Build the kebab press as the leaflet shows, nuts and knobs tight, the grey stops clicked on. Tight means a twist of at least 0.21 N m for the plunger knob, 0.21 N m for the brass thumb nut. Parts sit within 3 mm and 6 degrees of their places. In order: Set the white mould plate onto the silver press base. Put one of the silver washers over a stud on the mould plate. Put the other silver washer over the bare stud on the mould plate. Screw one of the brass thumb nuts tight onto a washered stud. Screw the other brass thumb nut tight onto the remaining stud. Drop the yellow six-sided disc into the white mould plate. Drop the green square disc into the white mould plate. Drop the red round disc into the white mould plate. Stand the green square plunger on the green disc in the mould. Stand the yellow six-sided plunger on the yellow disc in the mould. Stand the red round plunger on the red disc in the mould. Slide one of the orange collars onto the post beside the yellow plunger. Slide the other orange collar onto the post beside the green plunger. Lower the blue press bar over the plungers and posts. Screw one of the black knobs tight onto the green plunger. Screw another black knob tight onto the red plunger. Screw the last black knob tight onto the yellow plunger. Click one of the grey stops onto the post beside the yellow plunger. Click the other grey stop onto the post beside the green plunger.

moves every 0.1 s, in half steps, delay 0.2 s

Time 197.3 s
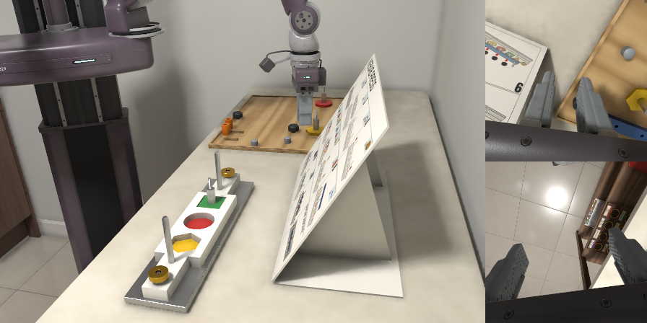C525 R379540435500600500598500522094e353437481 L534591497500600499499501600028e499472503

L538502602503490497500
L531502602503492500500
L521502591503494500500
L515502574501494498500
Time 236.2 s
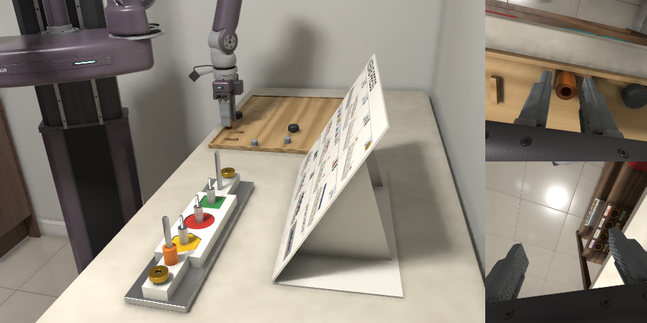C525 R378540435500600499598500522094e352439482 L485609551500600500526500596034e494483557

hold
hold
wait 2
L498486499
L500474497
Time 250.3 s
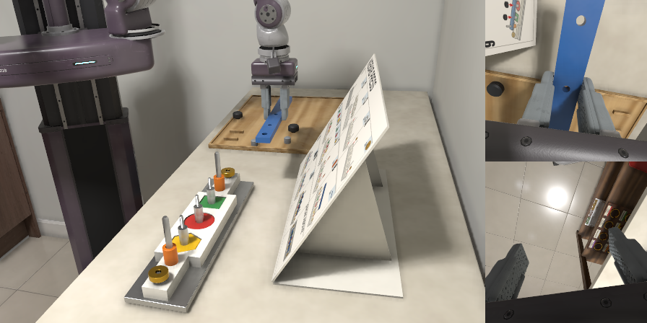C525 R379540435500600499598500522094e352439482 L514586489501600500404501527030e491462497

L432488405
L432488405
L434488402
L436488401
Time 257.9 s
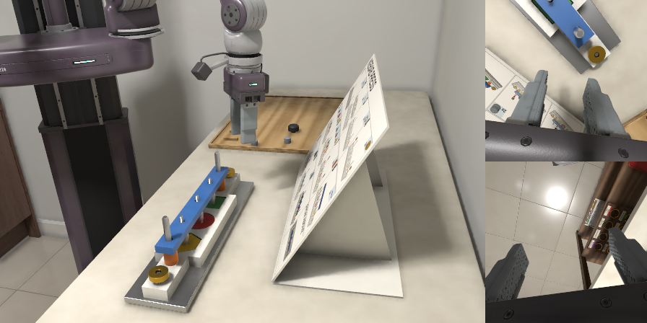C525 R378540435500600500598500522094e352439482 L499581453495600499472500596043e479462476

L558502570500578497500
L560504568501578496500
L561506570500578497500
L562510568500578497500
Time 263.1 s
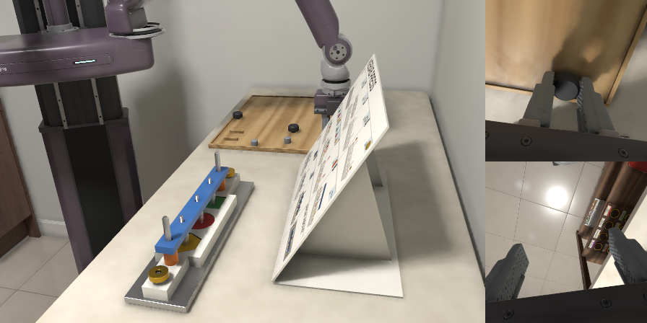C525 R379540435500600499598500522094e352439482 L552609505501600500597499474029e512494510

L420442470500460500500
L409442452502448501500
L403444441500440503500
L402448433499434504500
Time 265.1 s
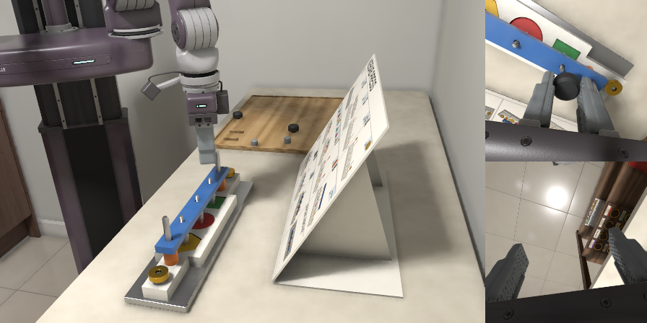C525 R378540434500600500598500522094e352439482 L480586436500600500493500600029e465466464

hold
hold
hold
L498502499
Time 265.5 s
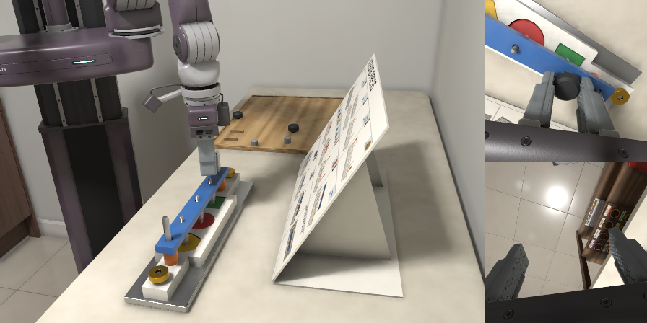C525 R378540435500600499598500522094e352439483 L480590436500600499492501600029e466469462

L500506497
L500508500
L500510500
L499510502
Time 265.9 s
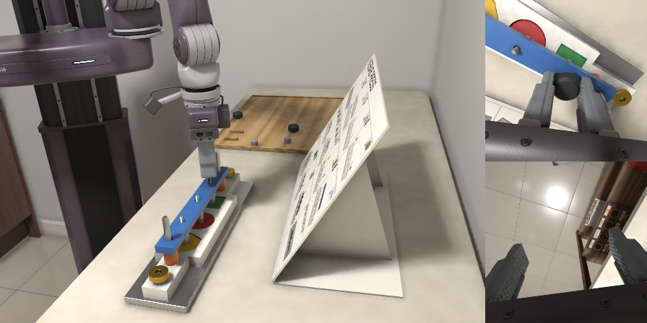C525 R378540435500600500598500522094e352439482 L480591435500600499492501600029e466470461

L499506502
L499504502
hold
hold
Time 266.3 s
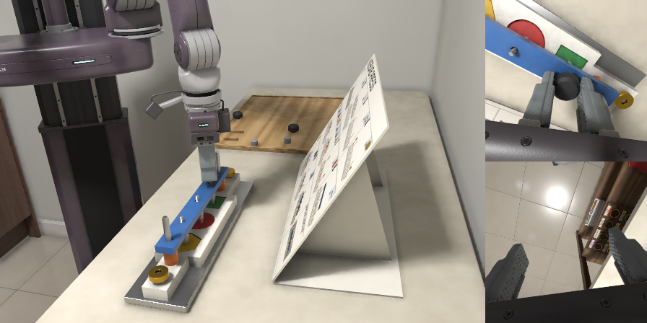C525 R378540435500600499598500522094e352439482 L480593435500600499492501600029e467471460

hold
L499500502
L499502502
L499504502
hold
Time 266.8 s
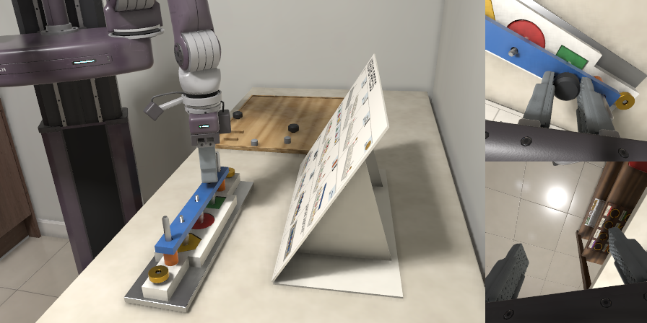C525 R378540435500600499598500522094e352439482 L480593435500600499492501600029e467472460

L497500500
L497500500500508500500
L499500502500544500500
L499500502500586500500
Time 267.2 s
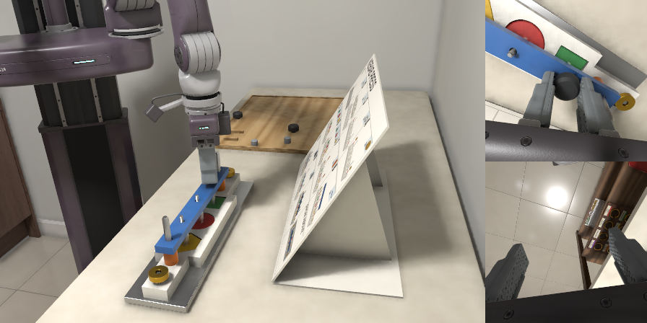C525 R378540435500600499598500522094e352439482 L480594435500600499493501600029e467472460

L497500500499608502500
L497500500499612502500
L497500500499612502500
L497500500499612502500
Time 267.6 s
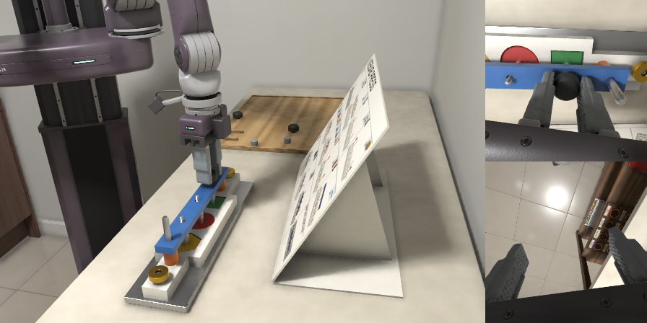C525 R378540435500600500598500522094e352439482 L480594435500600500551500586029e467473460

L497500500499612502500
L497500500499612502500
L497500500499612502500
L497500500499612502500
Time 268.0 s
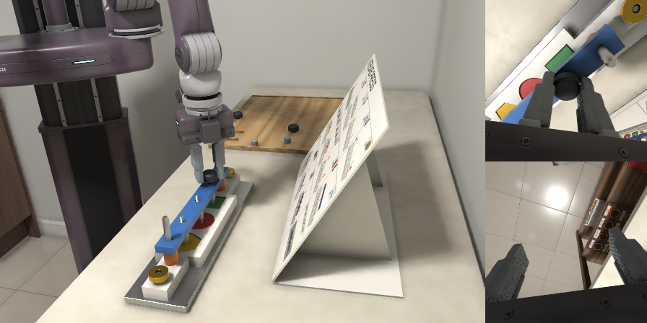C525 R378540435500600499598500522094e352439482 L480594435499600500597501523029e467473460

L497500500499614502500
L497500500499614502500
L497500500499612502500
L496500502499612502500
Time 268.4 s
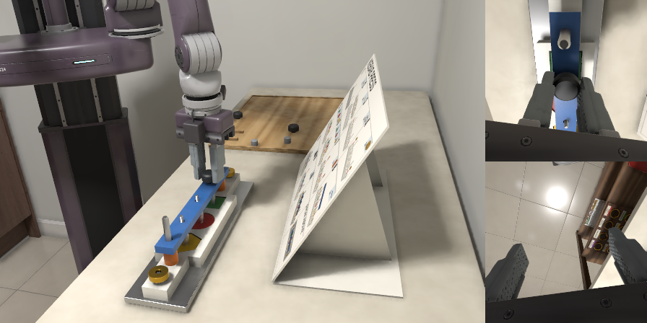C525 R378540435500600499598500522094e352439482 L480594435499600501584501446029e467473460

L496500502499612502500
L496500502499612502500
L496500502500612500500
L496500502500612500500
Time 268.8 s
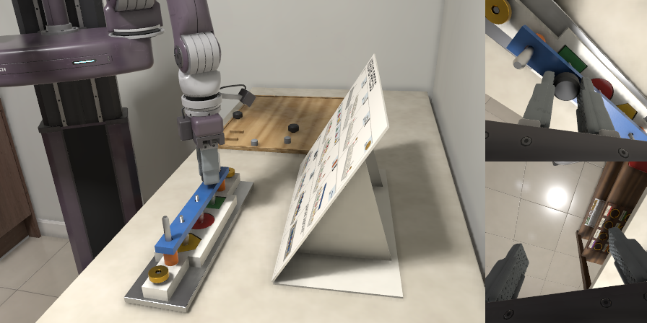C525 R378540435500600500598500522094e352439482 L480594435500600501519501402029e467473460

L499500502499612502500
L499500502499606502500
L499500502499568502500
L497500500500526500500
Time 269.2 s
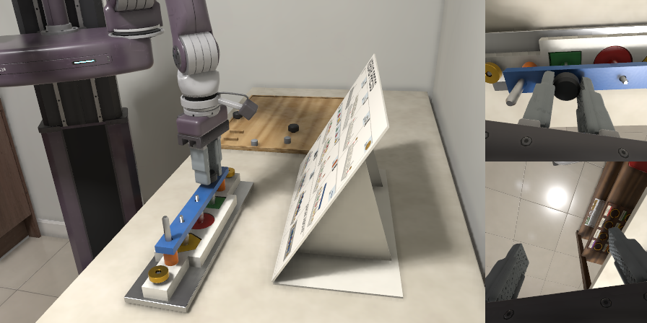C525 R378540435500600500598500522094e352439482 L480594435500600501443501418029e466473460

hold
hold
L499500502500500500510
L499500502500500500508
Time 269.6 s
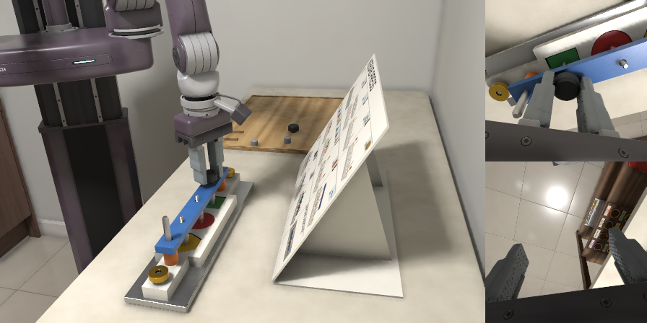C525 R378540435500600499598500522094e352439482 L480594435501600501427501432029e466473460

hold
hold
L497498503499492502500
L497498503500454500500
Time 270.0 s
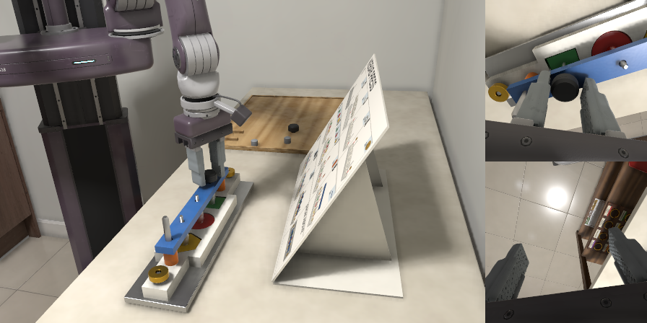C525 R378540434500600500598500522094e352439482 L480594435501600501427501432037e466473460

L499498502500412500500
L500498500498392499500
L499498502500388497500
L499498502501386498500
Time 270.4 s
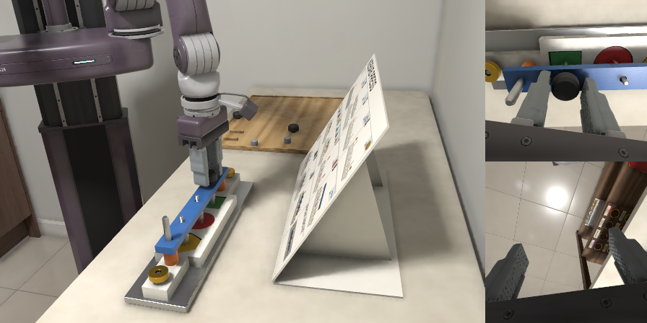C525 R378540435500600499598500522094e352439482 L480594435500600501461501408037e466473460

L499498502500386500500
L499498502500386500500
L499498502500388500500
L499498502500388500500
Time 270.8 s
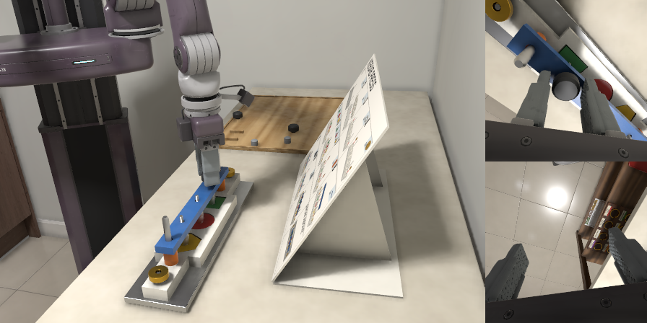C525 R378540435500600500598500522094e352439482 L480594435500600500541501409037e467473460

L499498502500388500500
L499498502500386500500
L499498502500386500500
L499498502501386498500
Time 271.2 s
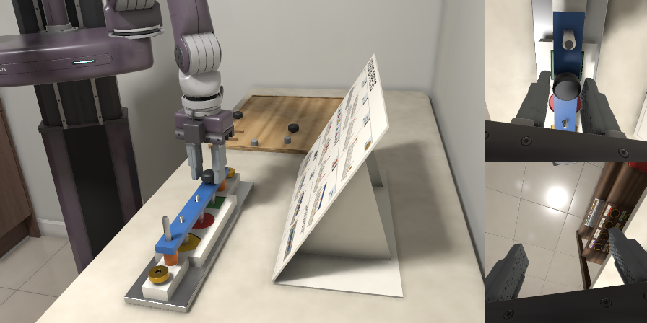C525 R378540435500600500598500522094e352439482 L480594435499600500595501468037e467473460

L499496502501388498500
L499498502500388500500
L499498502500388500500
L499498502500386500500
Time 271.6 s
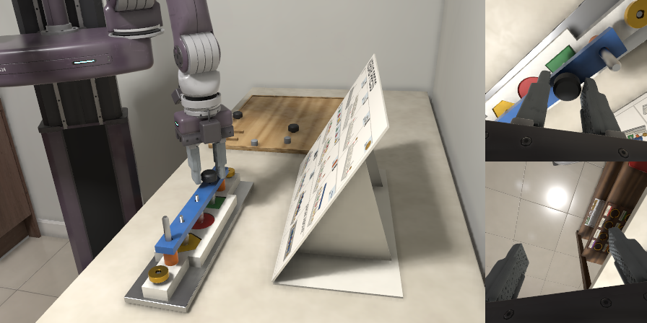C525 R378540435500600500598500522094e352439482 L480594435500600500588500548037e467473460

L499498502498386499500
L499498502498386499500
L499498502500388500500
L499498502500388500500
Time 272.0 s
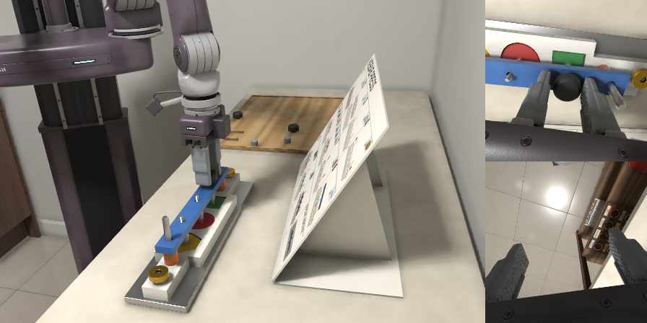C525 R378540435500600500598500522094e352439482 L480594435500600499524501597037e466473461

Re500502500 L499498502500386500500e504498493
L499498502500386500500
L500498503500388500500
L500498503501388498500
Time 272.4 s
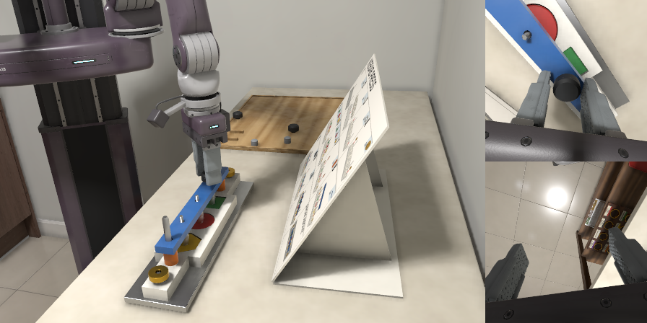C525 R378540435500600499598500522094e352439483 L480594435500600499446501584037e467473460

L499496502501386498500
L497498503500386500500
L499498502498394499500
L499498502498434499500
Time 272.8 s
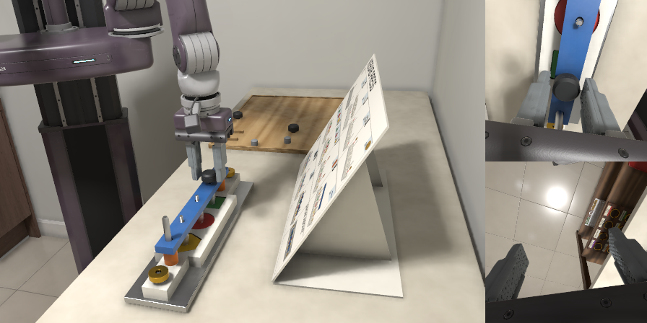C525 R378540435500600499598500522094e352440483 L480594435501600501401500517037e467473460

L499498502500474500500
L499498502
L500498500500500500463
hold
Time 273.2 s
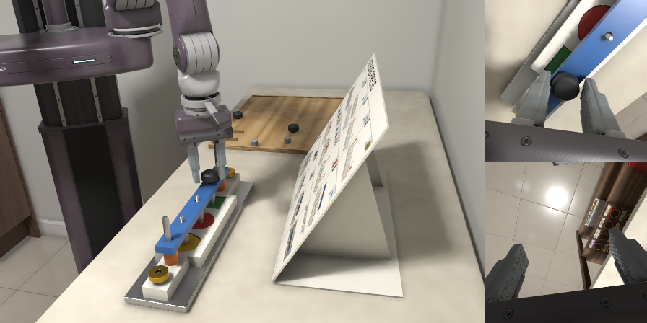C525 R378540435500600499598500522094e352440483 L480594435500600500403500477037e467473460

L499498502
hold
L499498502500508500500
L499498502500546500500
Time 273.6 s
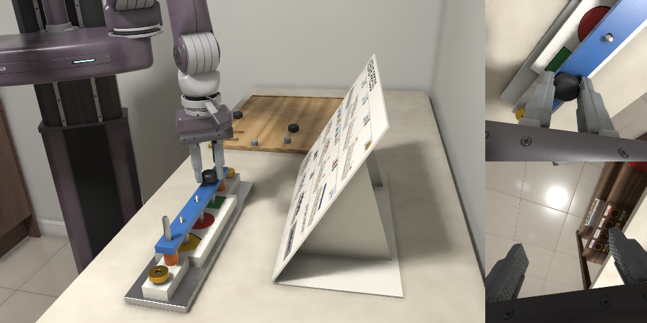C525 R378540435500600500598500522094e352440483 L480594435500600500403500477029e467473460

L499500502500588500500
L499500502500610500500
L499500502500612500500
L499500502499612502500
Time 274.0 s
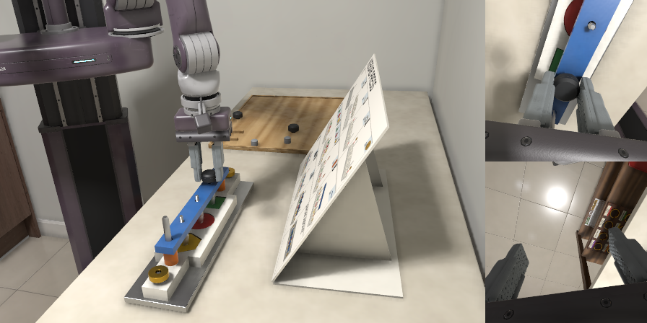C525 R378540435500600499598500522094e352439483 L480594435501600500402500519029e467473460

L499500502499612502500
L499500502499614502500
L499500502500614500500
L500500500500614500500
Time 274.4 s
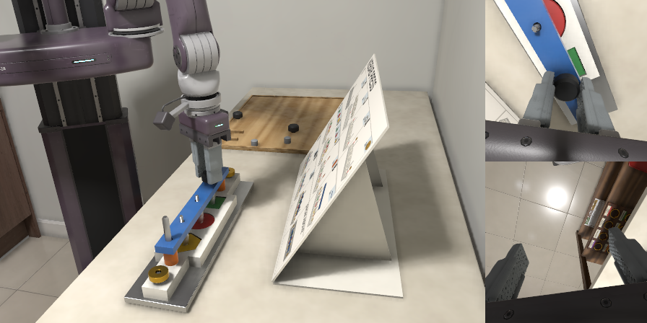C525 R378540435500600500598500522094e352440482 L480594435500600500447500585029e467473460

L500500500499614502500
L500500500499612502500
L498500499499612502500
L498500499499612502500
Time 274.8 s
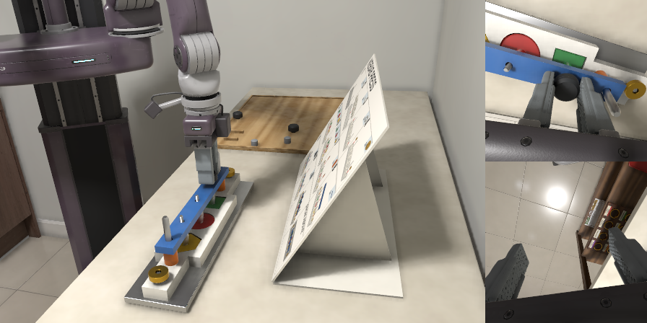C525 R378540435500600499598500522094e352440482 L480594435500600500526500596029e467473460

L497500500499614502500
L497500500497614500500
L497500500499614502500
L498500499499612502500
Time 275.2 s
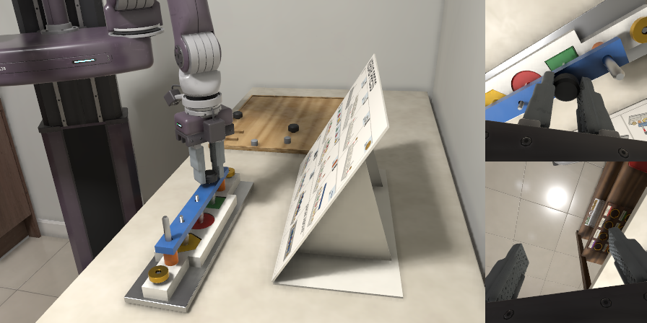C525 R378540435500600499598500522094e352440482 L480594435500600500589500546029e467473460

L497500500499612502500
L497500500499612502500
L497500500499614502500
L497500500499614502500
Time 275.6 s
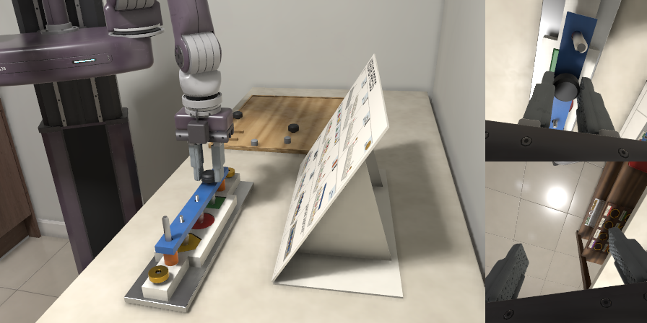C525 R378540435500600499598500522094e352440482 L480594435500600500594500467029e467473460

L497500500500614500500
L497500500500612500500
L497500500499612502500
L499500502499614502500
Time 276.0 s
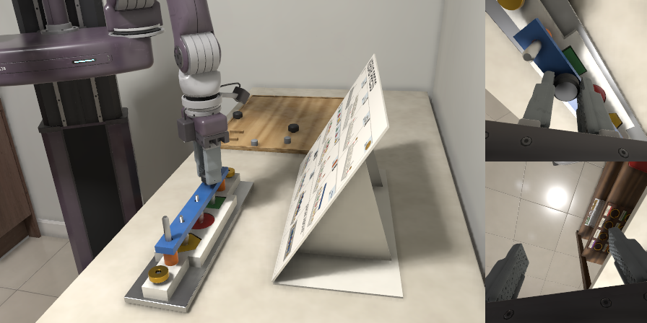C525 R378540435500600499598500522094e352440482 L480594435500600501540501408029e467473460

L499500502499614502500
L499500502500614500500
L499500502500606500500
L499500502500568500500
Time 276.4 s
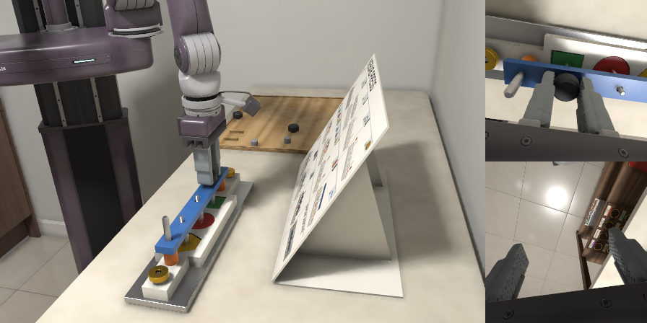C525 R378540435500600500598500522094e352440482 L480594435500600501460501408029e467473460

hold
hold
hold
L499500502500500500510
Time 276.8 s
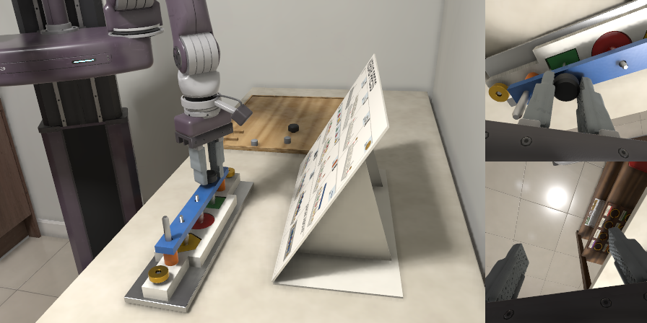C525 R378540435500600500598500522094e352440482 L480594435500600501427501432029e466473460

L499500502500500500508
hold
hold
L497496503498474499500
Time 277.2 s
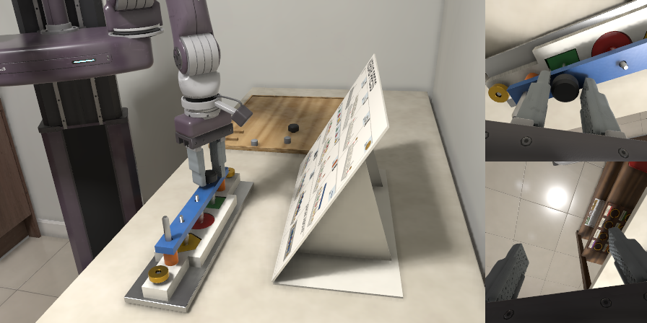C525 R378540434500600500598500522094e352440482 L480595435500600501427501432037e466474460

L497496503500432500500
L497498503500400500500
L499500502500388500500
L499498502501386498500
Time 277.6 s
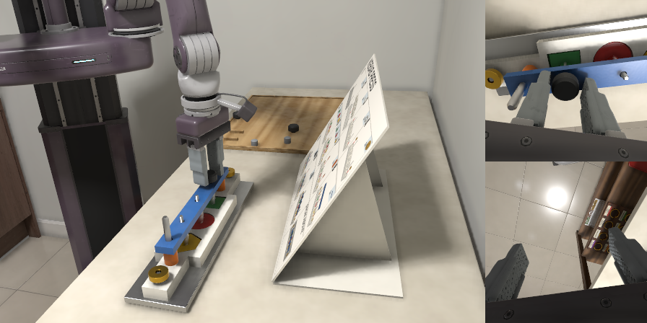C525 R378540435500600499598500522094e352439483 L480594435500600501452501412037e466473460

L499498502501386498500
L499498502500388500500
L499498502500388500500
L499498502500386500500
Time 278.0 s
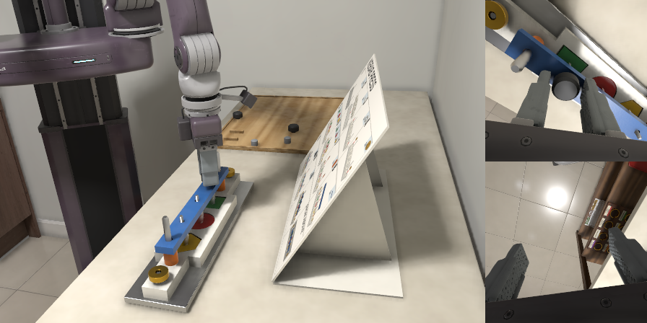C525 R378540435500600500598500522094e352440483 L480594435499600501532501405037e466473460

L500498500501386498500
L499498502501388498500
L499498502500388500500
L499498502500386500500
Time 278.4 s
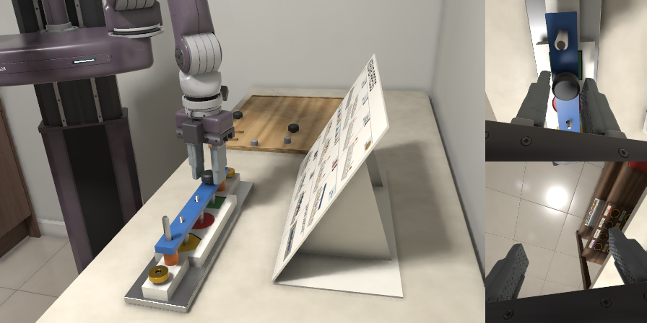C525 R378540435500600499598500522094e352440483 L480594435499600500591501459037e467473460

L499498502500386500500
L499498502501388498500
L499498502501388498500
Re500502500 L499498502500388500500e502496494
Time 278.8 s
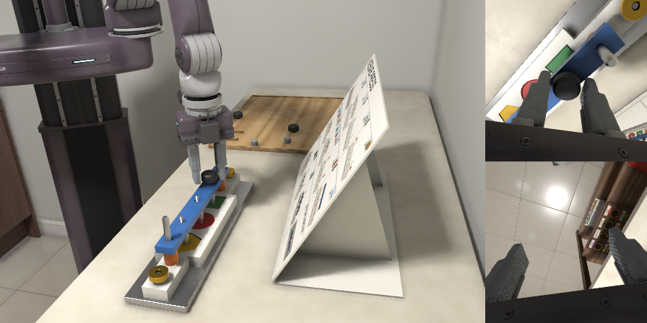C525 R378540435500600500598500522094e352440483 L480594435499600500592501539037e467473461

L499498502498388499500
L499498502498386499500
L499498502500386500500
L499498502500386500500
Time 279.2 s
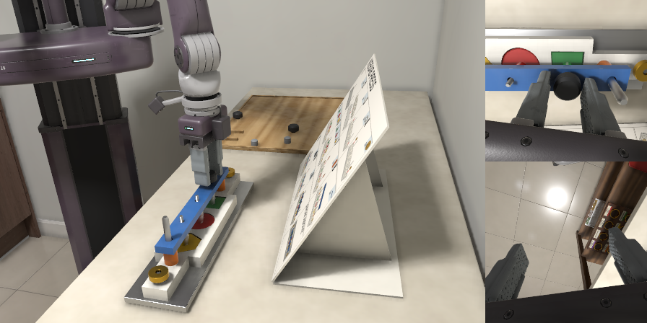C525 R378540435500600500598500522094e352440483 L480594435500600499535501594037e467473460

L499498502501386498500
L499498502501388498500
L499498502500388500500
L499498502498386499500
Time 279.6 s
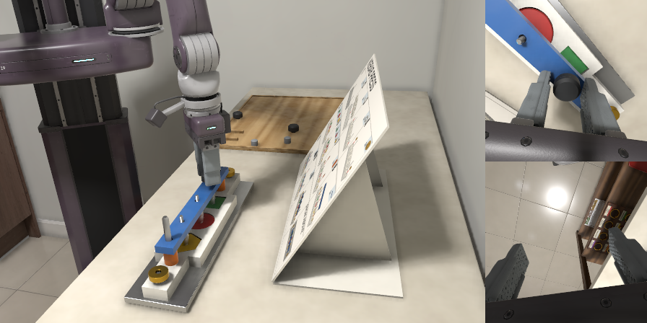C525 R378540435500600500598500522094e352440483 L480594435501600500454500589037e467473460

L499498502498386499500
L499498502500388500500
L499496502500388500500
L499498502501412498500
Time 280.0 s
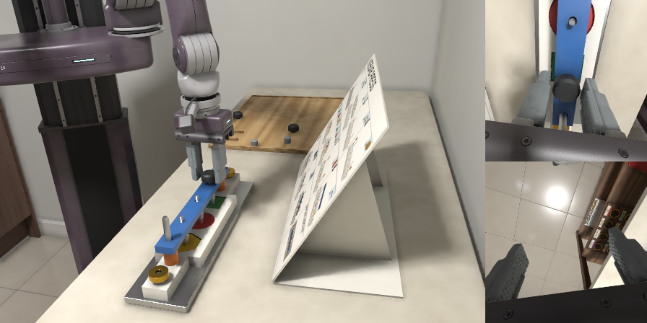C525 R378540435500600500598500522094e352440483 L480594435501600500404501527037e467473460

L499498502501454498500
hold
hold
L499498502498502499463
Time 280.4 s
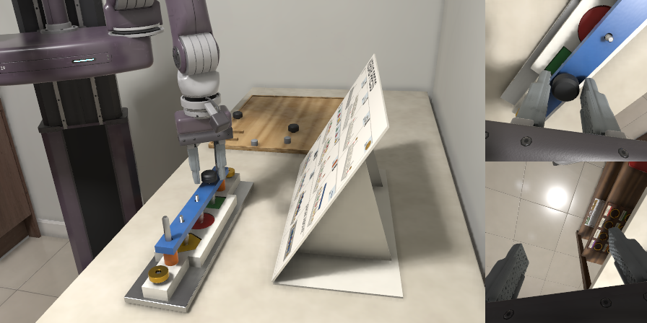C525 R378540435500600500598500522094e352440483 L480594435501600501403501477037e466473460

hold
hold
hold
L499498502500524500500
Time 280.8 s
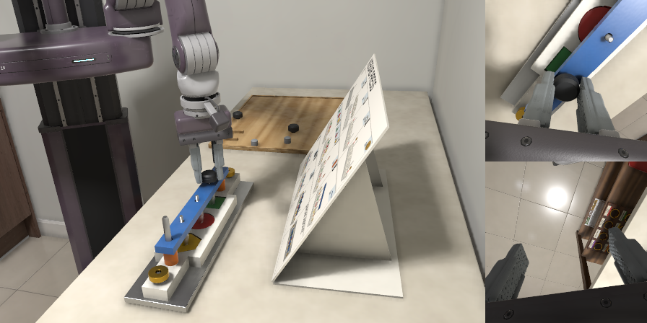C525 R378540435500600500598500522094e352440483 L480594435501600500403501477029e466473460

L499500502499568502500
L499500502499600502500
L499500502500612500500
L499500502500614500500
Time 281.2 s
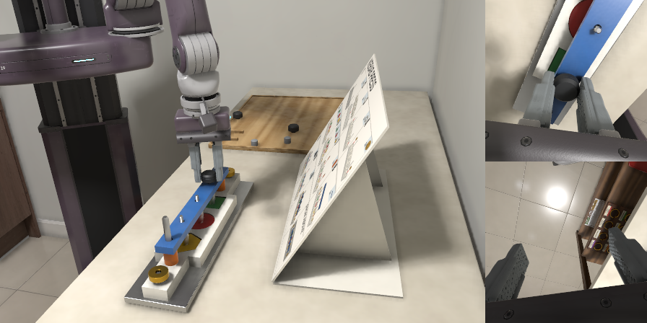C525 R378540435500600500598500522094e352440483 L480594435501600500400501509029e466473460

L499500502500614500500
L499500502499612502500
L500500500499612502500
L500500500500614500500
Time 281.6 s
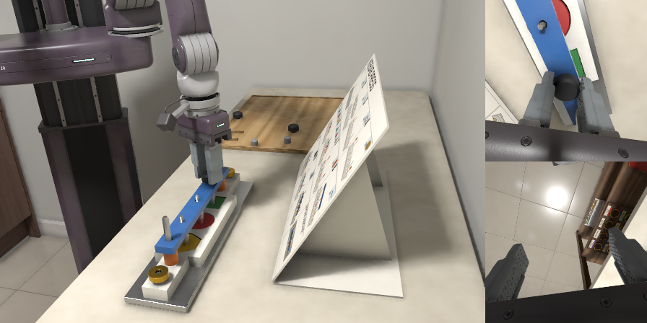C525 R378540435500600500598500522094e352440483 L480594435501600500439501579029e466473460

L500500500500614500500
L500500500500612500500
L500500500499612502500
L500500500499614502500
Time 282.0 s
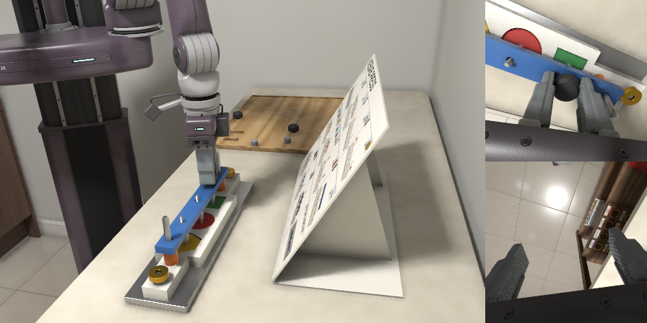C525 R378540435500600499598500522094e352440483 L480594435500600500516500599029e467473460

L500500500499614502500
L498500499500614500500
L498500499500612500500
L498500499499612502500
